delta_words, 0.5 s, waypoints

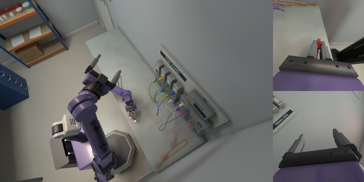R -172 450 352, 29 16 94, -67 -68 32, 94. L -157 1172 331, 24 51 -83, -96 0 -27, 15. Base. Camera 1235, -10 89 45, 99 12 0

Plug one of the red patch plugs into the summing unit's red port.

R left 1 tipaway 0 L right 37 up 74 away 99 ccw 38 close 15 B500500500
